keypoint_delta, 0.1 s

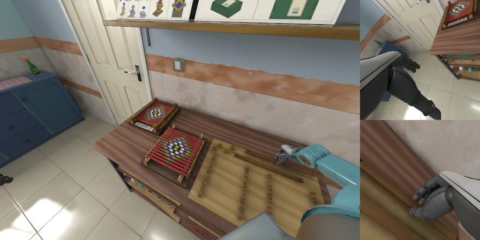R 517 588 357, 0 100 0, 46 0 89, 14, tips 15 30 125, 24 60 126, 6 60 125. L -430 326 87, 0 100 0, 37 0 -93, 96, tips 15 12 123, 21 -106 124, 4 -106 125. Base. Head -22 41. Camera 1431, 0 65 76, 100 0 0

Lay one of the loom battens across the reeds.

R493460502509500512495500488t502516495i499492497m500493497 L500500500 B500500500 E500500
